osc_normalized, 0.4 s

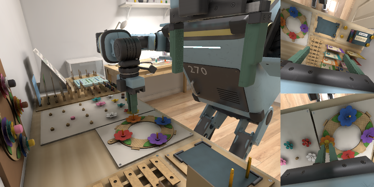R 445 -62 51, 0 0 -100, 1 100 0, 13. L 489 263 240, 0 0 -100, 0 100 0, 110. Base. Camera 713 424 298, -50 -80 -33, -83 55 -7

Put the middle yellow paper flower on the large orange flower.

[-0.001, 0.003, -0.114, 0.000, 0.001, -0.009, 0.81, 0.000, 0.000, 0.000, 0.000, 0.000, 0.000, -1.00, 0.000, 0.000, 0.000]
